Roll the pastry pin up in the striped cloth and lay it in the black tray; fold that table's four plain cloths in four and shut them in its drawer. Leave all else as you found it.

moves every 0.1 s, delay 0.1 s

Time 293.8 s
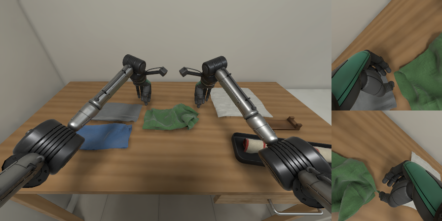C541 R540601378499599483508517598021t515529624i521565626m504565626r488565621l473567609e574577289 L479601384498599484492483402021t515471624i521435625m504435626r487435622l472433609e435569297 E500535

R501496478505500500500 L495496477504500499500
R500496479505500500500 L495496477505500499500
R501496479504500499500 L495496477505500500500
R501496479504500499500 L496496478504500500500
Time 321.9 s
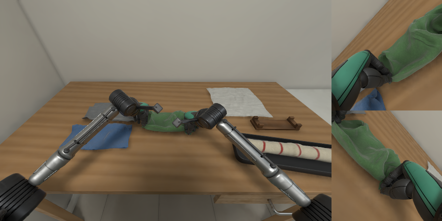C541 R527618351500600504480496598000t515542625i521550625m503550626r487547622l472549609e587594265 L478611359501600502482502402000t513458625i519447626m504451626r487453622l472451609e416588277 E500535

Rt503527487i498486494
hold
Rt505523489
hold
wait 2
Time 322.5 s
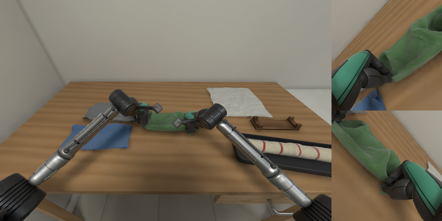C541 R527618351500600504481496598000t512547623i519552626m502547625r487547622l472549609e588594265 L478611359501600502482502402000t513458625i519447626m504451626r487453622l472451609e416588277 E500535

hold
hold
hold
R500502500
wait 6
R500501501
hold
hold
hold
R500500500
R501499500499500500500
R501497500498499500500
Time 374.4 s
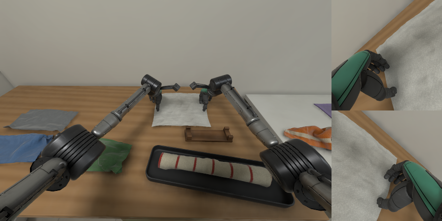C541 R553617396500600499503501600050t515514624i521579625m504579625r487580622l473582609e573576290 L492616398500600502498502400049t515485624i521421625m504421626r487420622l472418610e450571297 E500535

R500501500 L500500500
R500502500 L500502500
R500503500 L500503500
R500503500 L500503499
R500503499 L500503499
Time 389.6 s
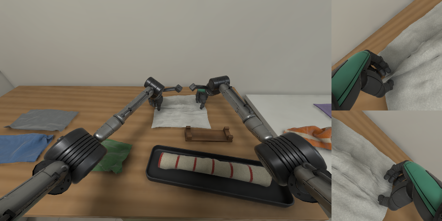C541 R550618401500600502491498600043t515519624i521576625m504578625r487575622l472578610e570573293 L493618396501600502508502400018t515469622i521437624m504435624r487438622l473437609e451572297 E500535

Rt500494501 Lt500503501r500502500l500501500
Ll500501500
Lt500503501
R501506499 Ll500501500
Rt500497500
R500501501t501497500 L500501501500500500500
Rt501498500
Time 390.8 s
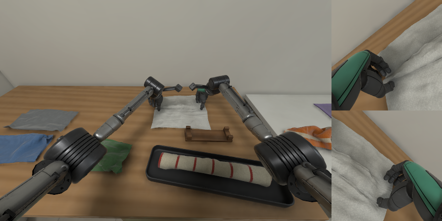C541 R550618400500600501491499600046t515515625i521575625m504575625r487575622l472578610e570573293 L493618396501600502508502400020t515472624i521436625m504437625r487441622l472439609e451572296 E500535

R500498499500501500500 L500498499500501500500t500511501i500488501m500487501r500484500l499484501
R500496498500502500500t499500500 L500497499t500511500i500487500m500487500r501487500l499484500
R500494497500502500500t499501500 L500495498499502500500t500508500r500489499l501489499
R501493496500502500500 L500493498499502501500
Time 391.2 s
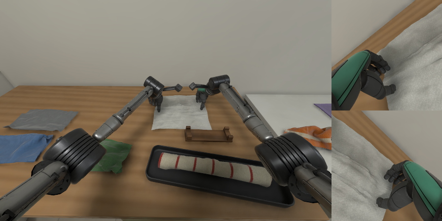C541 R550617400500600501493499600049t515514625i521578625m504578625r487579622l472581610e570574292 L493617395501600502507502400044t515483624i521424626m504424626r488426622l471422610e450573296 E500535

R501493495500502500500t500501500 L500492498499502501500t500501500
R501494495500502500500 L500493497r500499500
R501494494 L499493497500501500500
R502494493500501500500 L499493497500502500500
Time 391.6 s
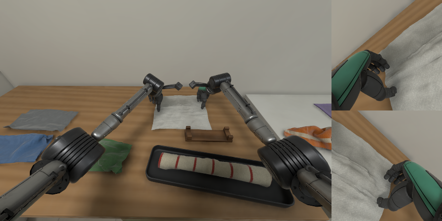C541 R550614398500600501496499600048t515515625i521578625m504578625r487579622l472581610e572575291 L492614394500600501504501400048t515485624i521422626m504422626r487421621l472419609e449573296 E500535

R502494492 L499494496
R501494493500501500500 L500495496500501500500
R501495494 L500495497
R501496495500501500500 L499496498500501500500
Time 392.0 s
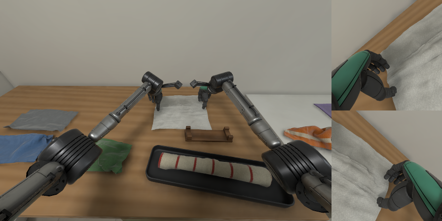C541 R551612395500600502497498600048t515515625i521578625m504578625r487579622l472581610e575577289 L492612393500600501502501400048t515485624i521422626m504422626r487421621l472419609e447573296 E500535

R501497497 L499497499
R501498497 L500498499
L500498499
R500499499
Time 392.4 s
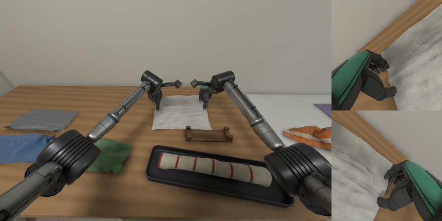C541 R551611394500600502498498600048t515515625i521578625m504578625r487579622l472581610e576578288 L492611392500600501502501400048t515485624i521422626m504422626r487421621l472419609e447573296 E500535

hold
hold
hold
R499503497500501500500t500499500i500501500m500501500r500501500l500501500 L501503496500501499500t500503500i500497500m500497500r500497500l500497500
R499506495499502500500 L501506493500502499500
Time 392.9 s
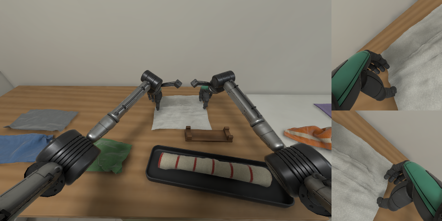C541 R551611393500600502498498600049t515515625i521578625m504578625r487579622l472581610e576578288 L492611392500600501501501400049t515485624i521421626m504421626r487421621l472419609e446574295 E500535

R499509495499502500500 L501508492
R499509496 L500509494500501500500
R499510498500501500500 L500510497
R500510499 L500510499
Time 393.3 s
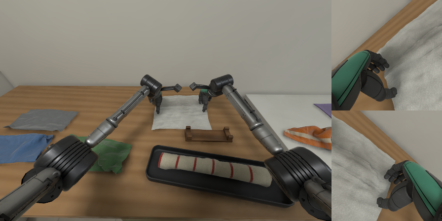C541 R551615392500600501501499600050t515514624i521579625m504579625r487580622l472582610e576580287 L492615389500600501500501400053t515487624i521419626m504419626r487419621l472416609e445577294 E500535

R500507499 L500506500
hold
hold
hold
hold
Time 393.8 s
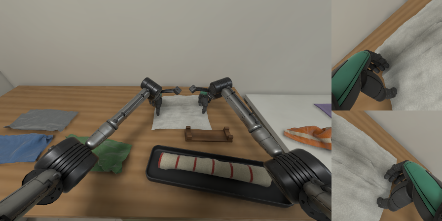C541 R551617391500600501501499600050t515514624i521579625m504579625r487580622l472582610e576581286 L492616389500600501500501400053t515487624i521419626m504419626r487419621l472416609e445577294 E500535

R500500500
R500501500 L500501500
R500502500 L500503499
R499503500 L500504499
R499503500 L500503500
R500503500 L500503500
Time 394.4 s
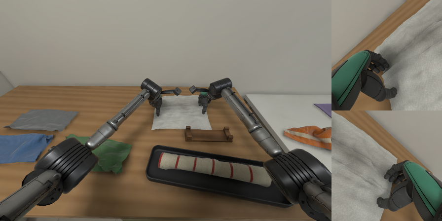C541 R551618391500600501501499600050t515514624i521579625m504579625r487580622l472582610e575581286 L492618389500600501500501400053t515487624i521419626m504419626r487419621l472416609e445578293 E500535

R500503500 L500504500
R500504500
R500505500 L500505500
hold
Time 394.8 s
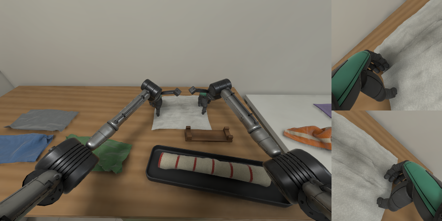C541 R551618392500600501501499600050t515514624i521579625m504579625r487580622l472582610e575581287 L492618390501600501500501400054t515487624i521419626m504419625r487419621l472416609e445578294 E500535

Lm500499500
Lt500501500i501500500
hold
hold
L500505500500500500500
hold
Rt501500500
Lt501501501
hold
hold
L500505500
Lt501502500i499500500
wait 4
Lt502502500m500501500
hold
hold
Rm501501500 Lt502502500
Rm501501501
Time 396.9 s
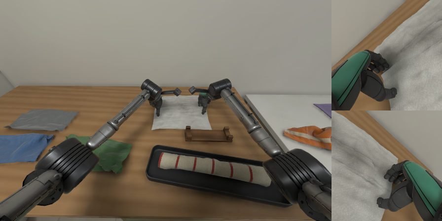C541 R551618392500600501501499600050t515514624i521579625m505579625r487580622l472582610e575581287 L492618390501600501499501400054t515488624i521419626m504419625r487419621l472416609e445578294 E500535

hold
Lt502502501
Li501500500
hold
Rm500501500
Rt501500501 Lt501496500i500505500m500505500r500505500l500505500
Rm499501500 Lt500496500
L500504500i499505500m500505500r500505500l500504500
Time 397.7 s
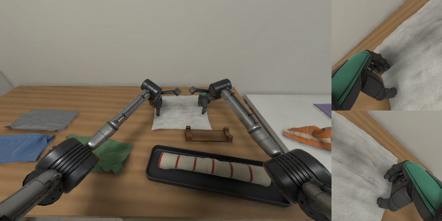C541 R551618392500600501501499600050t515515625i521579625m504580625r487580622l472582610e575581287 L492618390501600501499501400049t515487625i521422626m504423625r487422621l472420609e445578294 E500535

Lt500496500i500505500m500505500r500505500l500505500
Rm500499500 Lt501495500i500506500m500505500r500505500
L499505501i500506500m500505500r500505500l500505500
Rt501499500 Lt501495500i500506500m500505500r500505500l500505500
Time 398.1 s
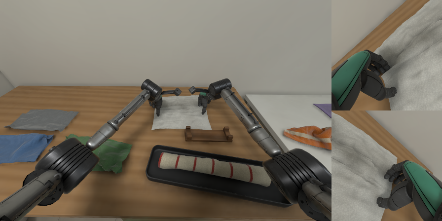C541 R551618392500600501501499600049t515515625i521579625m504579625r487580622l472582610e575581287 L493618390501600501499501400041t514485625i521429626m504429625r487428621l472426609e445578294 E500535

Lt501494500i500506500m500505500r500504500l500505500
L499504501t501494500i500506500m500505500r500504500l500505500
Lt501493500i500506500m500505500r500504500l500505500
Rt501499500 Lt500492499i500506499m500505500r500504500l500505500
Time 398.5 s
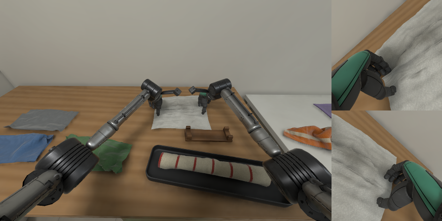C541 R551618392500600501501499600050t515514625i521579625m504579625r487580622l472582610e575581287 L492618390501600501499501400031t515481625i521435626m504435625r487433621l472432609e445578294 E500535

Rt501499499 Lt500492499i500507499m500505500r500504500l500506500
Lt500493500i500506500m500505500r500504500l501506500
Rm500501500 Lt501494500m500505500r500504500l501506500
L499505500t501494500i500505500m500505500r500504500l500506500
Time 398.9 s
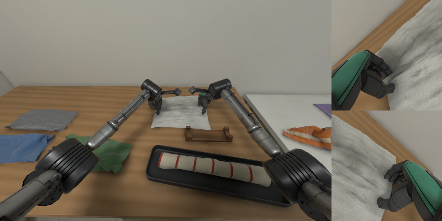C541 R551618392500600501501499600050t515514624i521579625m504579625r487580622l472582610e575581287 L492618390501600501499501400018t514475625i521442626m504441625r487439621l473439609e445578294 E500535

Lt501493500i500506500m500505500r500505500l500505500
Lt500493500i500506500m500505500r500505500l500506500
Rt501500501 L500504501t500493500i500506499m500505500r500505500l500506500
Lt500492499i500507498m500505500r500505500l500506500
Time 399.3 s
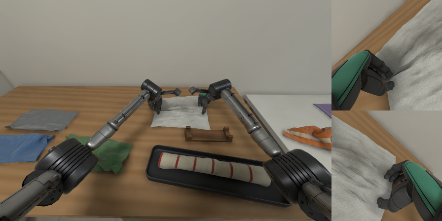C541 R551618392500600501501499600050t515514624i521579625m504579625r487580622l472582610e575581287 L492618390501600501500501400007t514470625i521448626m504448625r487445621l472447610e445578294 E500535

L499505501t501491500m500505500r500505500
L499505501t501495499i499501500m500501500r500506500
Rm501500500 Lt502485496i499506498m500503498r500505500
Lt502476492i498512496m501507497r500504500
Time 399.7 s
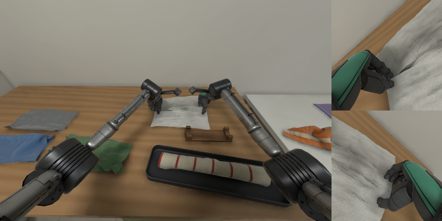C541 R551618392500600501501499600050t515515624i521579625m504580625r487580622l472582610e575581287 L492618390501600501500501400004t515468625i521450626m504450626r487451622l472451610e445578294 E500535

Lt503471489i498515493m501509496
L499504501
Li498514494
Rm499500500
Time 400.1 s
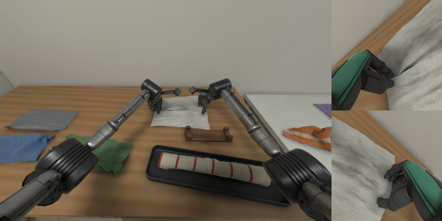C541 R551618392500600501501499600050t515514624i521579625m505579625r487580622l472582610e575581287 L492618390501600501500501400002t516468625i525452625m505450626r487453622l472451610e445578294 E500535

L500505500
Rt501499500 Lt502471489
Rm500500501
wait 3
Rt502499501
L500504500
hold
Rm500501500 L500505500
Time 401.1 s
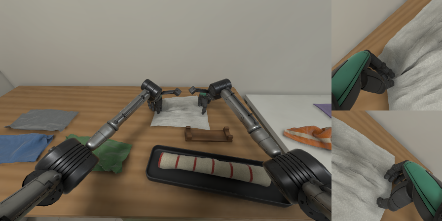C541 R551618392500600501501499600050t515514625i521579625m504579626r487580622l472582610e575581287 L492618390501600502500502400001t515468625i526453625m505450626r487453622l472451610e445578294 E500535

Rt501499500
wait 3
Rm499501500
Rt501499500
hold
hold
Rm500501500
L500501501
L500503501
Rm501501500 L500503501
L500501501
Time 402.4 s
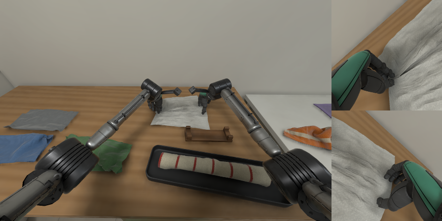C541 R551618392500600501501499600050t515514624i521579625m504580625r487580622l472582610e575581287 L492617390501600501500501400000t516466625i525454624m505451626r487453622l472451609e445578294 E500535

L500500502
L500498503499500501500
L500496504
Rt501500500 L501495504
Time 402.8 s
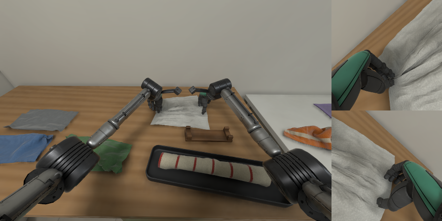C541 R551618392500600501501499600050t515514624i521579625m504580625r487580622l472582610e575581287 L492617391500600500500500400000t516466625i526454624m505451626r487453622l472451609e446577294 E500535

L501495504
Rm499500500 L500495504
L500496504
L500497503
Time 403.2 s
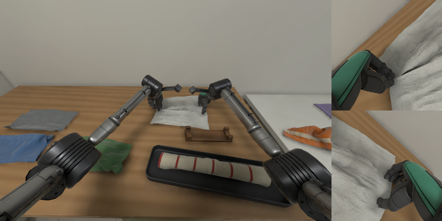C541 R551618392500600501501499600050t515514624i521579625m504580625r487580622l472582610e575581287 L493614392500600500500500400000t516466625i526454624m505451626r487453622l472451610e447575295 E500535

L500497503
Rt501500500 L500498502
hold
hold
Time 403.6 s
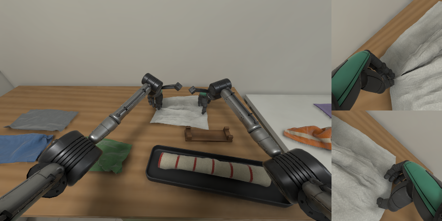C541 R551618392500600501501499600050t515514624i521579625m504579625r487580622l472582610e575581287 L493614393500600500500500400000t516466625i526454624m505451626r487453622l472451610e448574296 E500535

L500502499
L500505498
Rt501501500m501500500 L499507497501500500500
L499506496
L500506496
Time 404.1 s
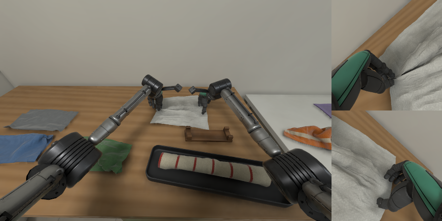C541 R551618392500600501501499600050t515514624i521579625m504579625r487580622l472582610e575581287 L493615392500600501500501400000t516466625i526454624m505451626r487453622l472451609e446576295 E500535

Rm500500501 L500506497
hold
hold
hold
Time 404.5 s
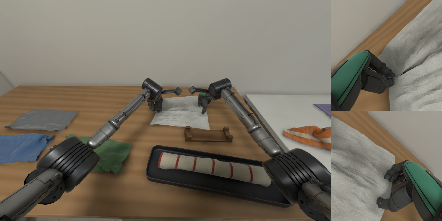C541 R551618392500600501501499600050t515514624i521579625m504579625r487580622l472582610e575581287 L493617390500600502500502400000t516466625i526454624m505451626r487453622l472451610e446577294 E500535

L500501500
L500502500
hold
L500503501
Rm499500500
Rt501501501
L500503500
